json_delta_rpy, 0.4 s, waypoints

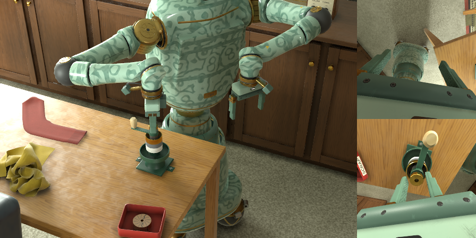R 351 -346 172, 1 -1 -100, -89 45 -1, 40. L 397 1 139, -1 0 -100, 0 -100 0, 110. Camera 1687 -980 1268, -71 39 -59, 49 87 -1

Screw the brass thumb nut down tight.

{"right": {"position": {"x": 0.3, "y": -0.2, "z": -0.4}, "rotation": {"roll": 0.3, "pitch": 0.0, "yaw": -1.1}, "grip": 0.15}}
